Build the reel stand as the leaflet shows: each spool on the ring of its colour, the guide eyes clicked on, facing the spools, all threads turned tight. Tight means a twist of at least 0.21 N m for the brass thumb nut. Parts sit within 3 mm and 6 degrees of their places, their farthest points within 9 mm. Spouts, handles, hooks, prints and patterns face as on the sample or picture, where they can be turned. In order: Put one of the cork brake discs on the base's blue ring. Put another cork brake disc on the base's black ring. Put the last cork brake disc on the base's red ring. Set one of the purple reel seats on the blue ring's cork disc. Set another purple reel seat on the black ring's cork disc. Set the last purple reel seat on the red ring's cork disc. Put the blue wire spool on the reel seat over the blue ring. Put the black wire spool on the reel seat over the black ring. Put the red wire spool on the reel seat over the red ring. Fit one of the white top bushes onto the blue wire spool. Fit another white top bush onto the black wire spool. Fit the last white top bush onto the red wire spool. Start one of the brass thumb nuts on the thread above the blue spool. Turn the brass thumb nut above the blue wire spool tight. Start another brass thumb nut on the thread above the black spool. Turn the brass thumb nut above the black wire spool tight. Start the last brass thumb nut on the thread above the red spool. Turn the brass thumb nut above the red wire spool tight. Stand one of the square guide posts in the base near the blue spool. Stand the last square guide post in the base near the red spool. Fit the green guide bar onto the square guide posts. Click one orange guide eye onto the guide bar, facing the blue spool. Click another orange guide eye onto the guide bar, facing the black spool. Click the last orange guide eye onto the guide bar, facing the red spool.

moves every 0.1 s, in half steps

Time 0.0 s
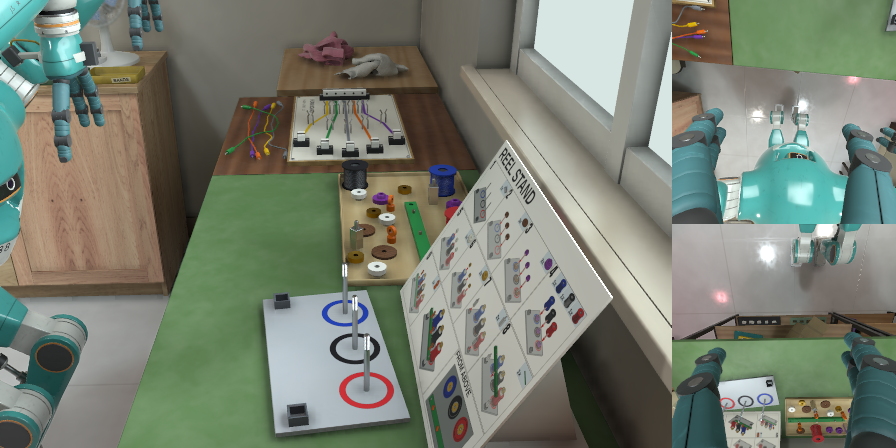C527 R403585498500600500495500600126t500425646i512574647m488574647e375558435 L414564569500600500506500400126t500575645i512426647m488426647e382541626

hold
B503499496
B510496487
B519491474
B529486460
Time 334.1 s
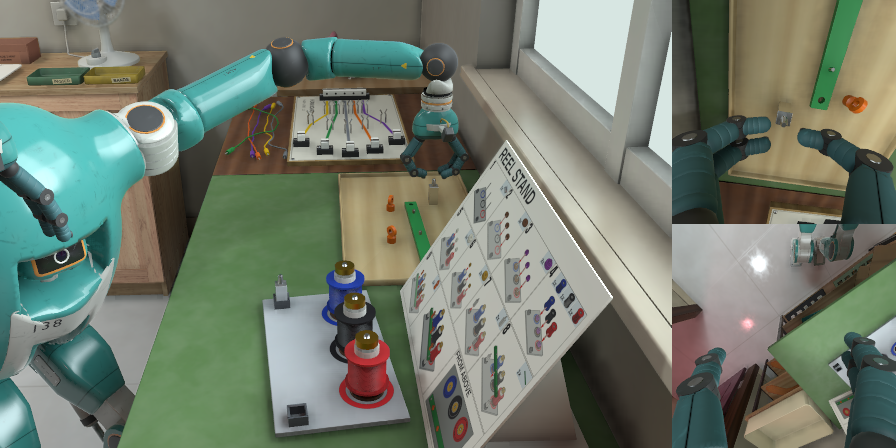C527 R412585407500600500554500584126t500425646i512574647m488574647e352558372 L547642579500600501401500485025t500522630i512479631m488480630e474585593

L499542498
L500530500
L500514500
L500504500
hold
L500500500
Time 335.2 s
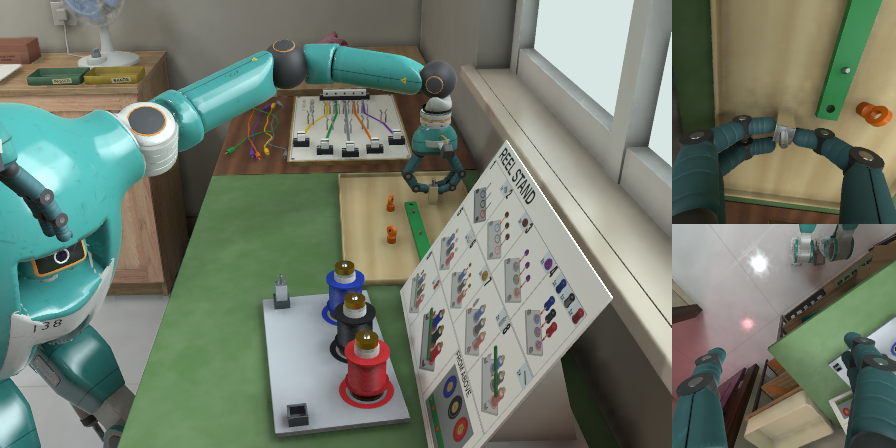C527 R412585407500600500554500584126t500425646i512574647m488574647e352558372 L547649578500600501401500485014t500516630i512485631m488485630e474586593

Lt500502500i500501500m500502500
Lt500496496i500505497m500504497
Lt500488492i500510494m500508495
Lt500483488i500514491m500512492
hold
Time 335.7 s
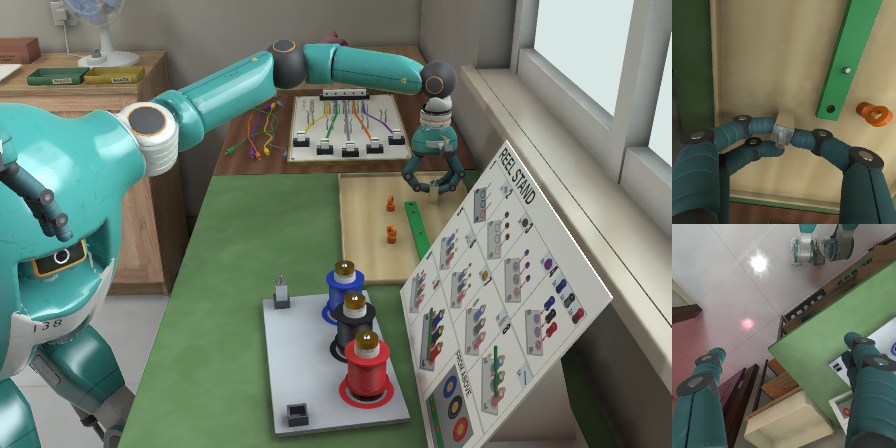C527 R412585407500600500554500584126t500425646i512574647m488574647e352558372 L547649578500600501401500485007t500513628i512484630m488495625e474586593

Lt500484490i500519491m500508497
L500498500t500486492i500519491m500503501
L500486500t500487493i500518492m500501502
L500470500t500490494i500516493m500498503
L500448500t500494496i500514494m500495503
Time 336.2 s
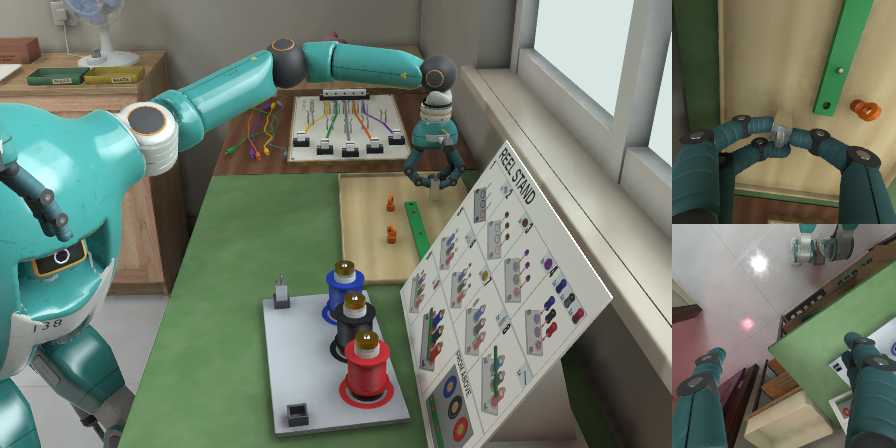C527 R412585407500600500554500584126t500425646i512574647m488574647e352558372 L547646578500600501401500485003t500512629i512483632m488499625e474586593

L498428494t500496497i500512495m500494503
L491418475t500498498i500510496m500494503
L482418452t500499499i500508497m500495503
L472436430500498500500t500499499i500507497m500496502
L466458413500494500500
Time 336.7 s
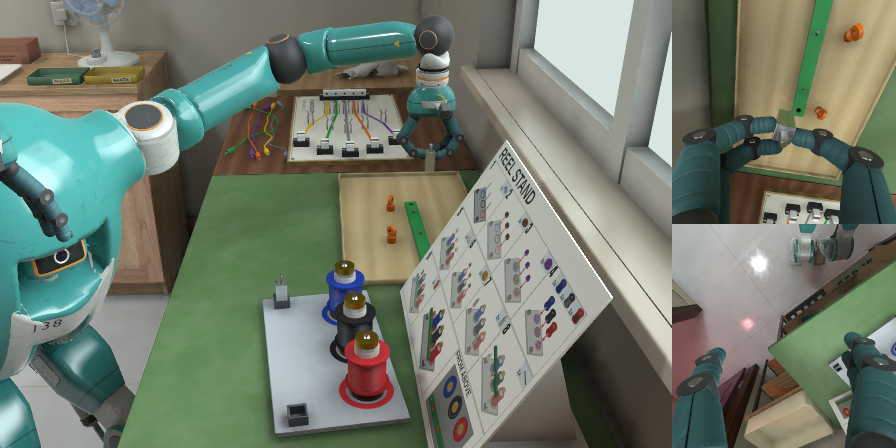C527 R412585407500600500554500584126t500425646i512574647m488574647e353558372 L543625566501600501401501484009t500515630i512485631m488491629e474583592

L463480405500494500500
L461492401500496500500t500496498i500507497m500501500
L460496400498496501500t500494497i500508496m500502499
L460496400498496501500i500509496
L461498401500496500500t500493497m500502499e524502471
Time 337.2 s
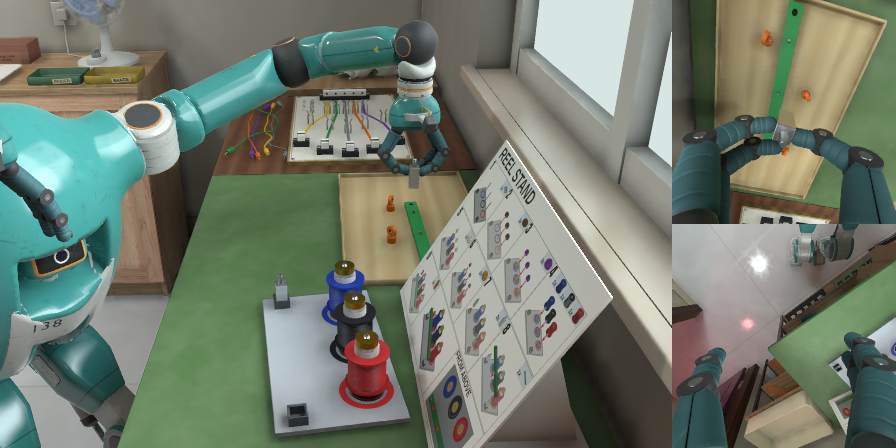C527 R412585407500600500554500584126t500425646i512574647m488574647e353558372 L532623539501600501402501479008t500515630i512486632m488492629e478584588

L461498401500494500500e525498465
L461498401t500494497e528504461
L461498401498496501500t500495497
L461498401498496501500t500496498i500508496m500499501
L460496400500496500500
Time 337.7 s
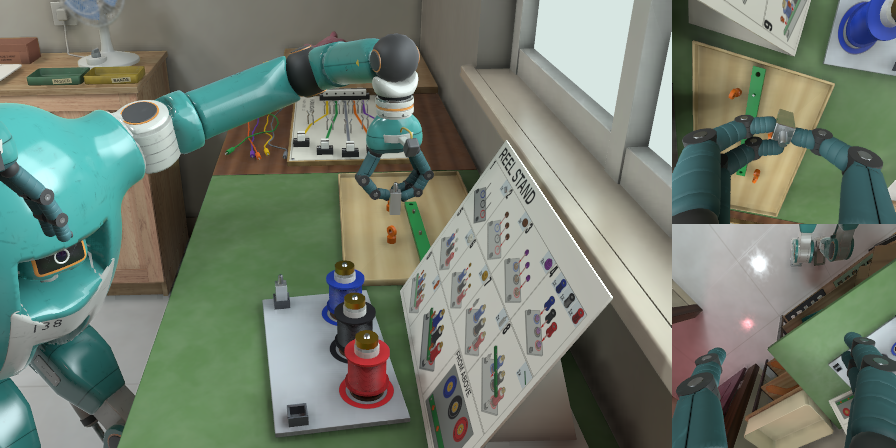C527 R412585407500600500554500584126t500425646i512574647m488574647e353558372 L521623512501600501403501475008t500514630i512485632m488493629e486585576

L461498401500496500500t500497498m500498501
L461498401497496499500i500507496
L461498401497494499500e526502425
L461496401500494500500e521496418
L461498401500496500500t500496498i500508496e512478419
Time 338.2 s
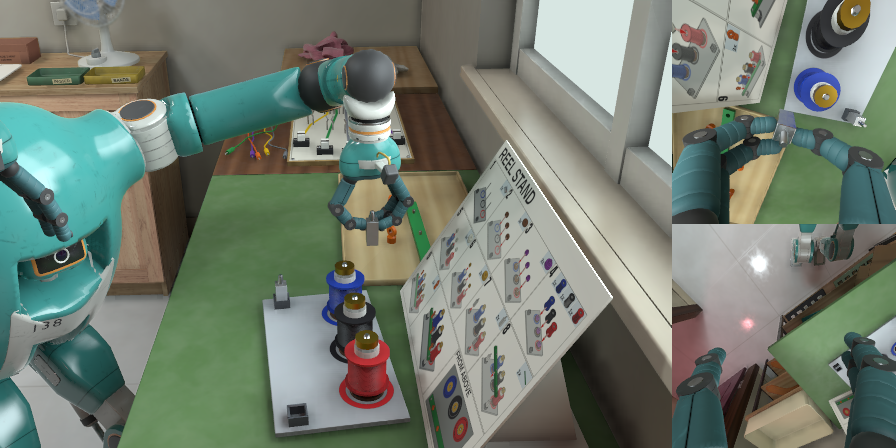C527 R412585407500600500554500584126t500425646i512574647m488574647e352558372 L511622484502600501404502471009t500515630i512486632m488491629e494586556

L461498401500496500500t500495498m500501500e507478417
L461496401499496498500m500501499
L460498400499496498500e499484408
L461498401500496500500e491478411
L461496401500496500500e485482413
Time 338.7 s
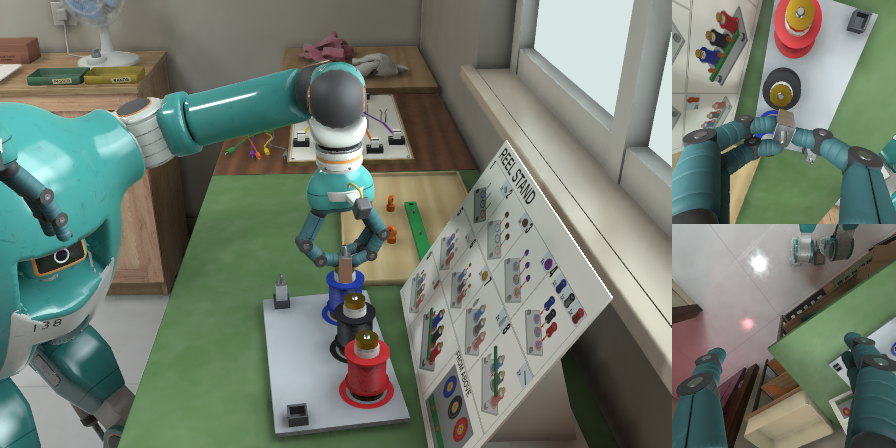C527 R412585407500600500554500584126t500425646i512574647m488574647e352558372 L500621457502600501406502467008t500515630i512486632m488492629e494580531

L461498401499496498500
L461496401499496498500
L461498401497496499500
L461500401497496499500
L463514405499496498500
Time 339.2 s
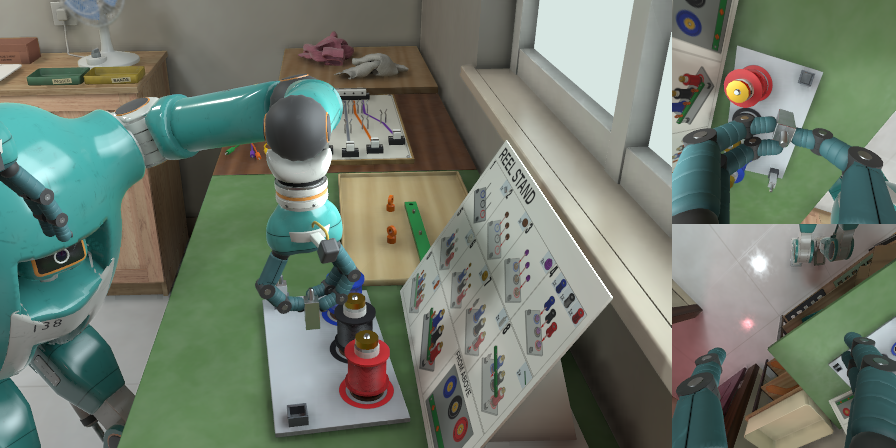C527 R412585407500600500554500584126t500425646i512574647m488574647e353558372 L489621430503600501407503463008t500515630i512486632m488492629e486579505

L466530413499496498500
L479560445
L492582477
L500578496
L500560500
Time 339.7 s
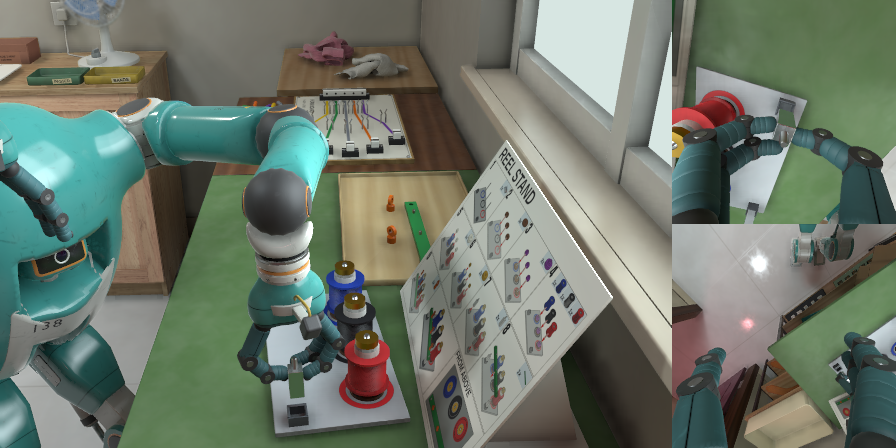C527 R412585407500600500554500584126t500425646i512574647m488574647e353558372 L485637420503600501408503462008t500515630i512486632m488492629e481587493

L500536500
L500516500
L501506502
hold
L500500500
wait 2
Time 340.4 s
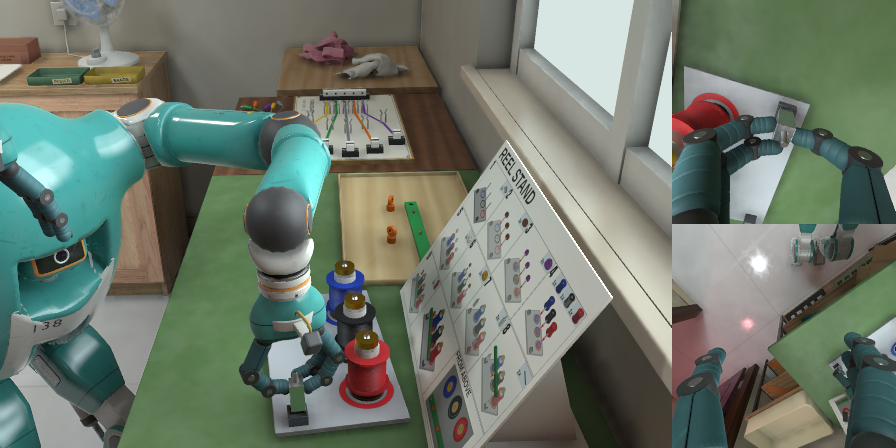C527 R412585407500600500554500584126t500425646i512574647m488574647e352558372 L485642420503600500408503462008t500515630i512486632m488492629e482590494

L500502500499498503500
L499506498502496506500
L500510500
L500512500
L500510500
